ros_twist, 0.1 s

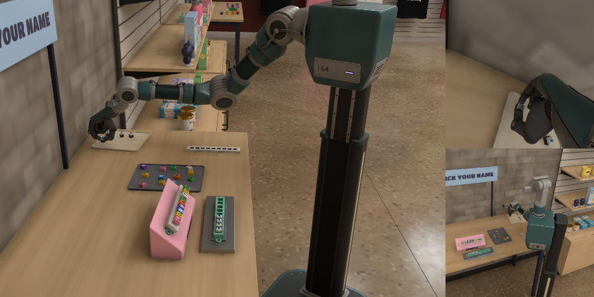R 309 -732 25, 0 -1 -100, 31 -95 1, 3, tips 18 33 106, 18 58 108, 6 44 68, -10 40 60, -21 39 54. Base. Camera 1329 456 678, -76 -51 -41, -56 83 2

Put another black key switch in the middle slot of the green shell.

twist: {linear: {x: -0.086, y: 0.186, z: 0.055}, angular: {x: 0.07, y: 0.01, z: 0.10}}
gripper: {position: 0.000}
thumb: {thumb_x: 0.000, thumb_y: 0.000, thumb_z: 0.000}
index: {index_x: 0.000, index_y: 0.000, index_z: 0.000}
middle: {middle_x: 0.000, middle_y: 0.000, middle_z: -0.015}
ring: {ring_x: 0.000, ring_y: 0.000, ring_z: 0.000}
little: {little_x: -0.004, little_y: 0.004, little_z: -0.011}
cmd_vel: {linear: {x: 0.000, y: 0.000}, angular: {z: 0.00}}
